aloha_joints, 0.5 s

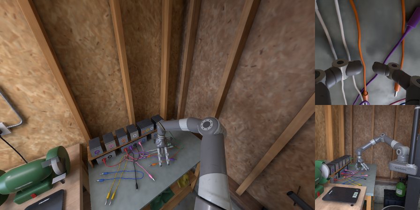R joints 31 63 53 91 -70 72 -170, 622 56 17, -14 5 -99, -98 -12 13, 17, tips 0 -21 158, 30 124 157, 0 19 160, -30 124 157. Torso joints 751. Base. Camera 31 147 846, 86 -9 -50, -11 -99 0
[0.542, 1.105, 0.921, 1.590, -1.218, 1.251, -2.962, 0.11, 0.000, -0.021, 0.158, 0.030, 0.124, 0.157, 0.000, 0.019, 0.160, -0.030, 0.124, 0.157, 0.751, 0.000, 0.000, 0.000]

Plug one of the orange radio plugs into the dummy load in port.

[0.531, 1.129, 0.904, 1.583, -1.227, 1.231, -2.959, 0.11, 0.000, -0.022, 0.158, 0.030, 0.125, 0.157, 0.000, 0.019, 0.160, -0.030, 0.124, 0.158, 0.751, 0.000, 0.000, 0.000]
